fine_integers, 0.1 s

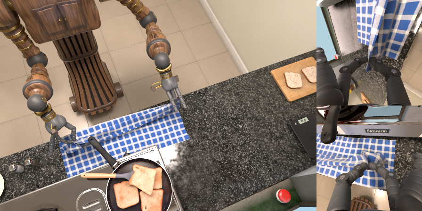R 596 -153 109, 64 25 -73, 24 -96 -12, 1, tips 0 -13 145, 23 100 131, 0 5 147, -23 96 135. L 586 386 112, 67 9 -74, -74 5 -67, 1, tips 0 9 145, 23 -101 130, 0 -10 147, -23 -98 133. Camera 976 57 1257, -32 20 -93, 37 93 7
59626,-15294,10876,-27335,-2706,-10441,93,0,-1314,14510,2303,10037,13077,0,549,14681,-2303,9634,13455,58645,38647,11172,-17454,17725,-5802,142,0,908,14486,2303,-10137,13031,0,-1004,14670,-2303,-9815,13312

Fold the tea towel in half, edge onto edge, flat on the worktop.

59632,-15259,10840,-27342,-2697,-10436,0,0,-1215,14478,2303,9986,13129,0,411,14603,-2303,10067,13014,58603,38715,11141,-17447,17737,-5805,0,0,813,14455,2303,-10128,13040,0,-813,14575,-2303,-10101,13045
